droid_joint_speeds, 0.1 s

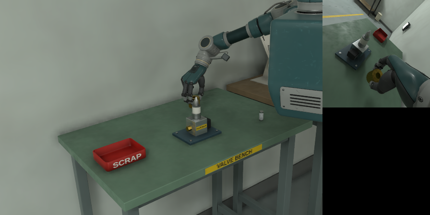R joints 89 65 -113 73 138 -58 -86, 535 -349 88, 0 1 -100, 30 95 1, 35, tips 15 22 124, 24 71 125, 7 74 126, -10 43 56, -22 42 51. Torso joints 765. Base. Camera -107 854 604, 52 -77 -37, -84 -54 -6

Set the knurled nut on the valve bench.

[-0.39, -0.13, 0.08, -0.23, 0.19, 0.20, -0.23, 0.79, 0.000, 0.000, 0.000, 0.000, 0.000, 0.000, 0.000, 0.000, 0.000, 0.000, 0.000, 0.000, 0.000, 0.000, 0.000, 0.001, 0.000, 0.000, 0.00]
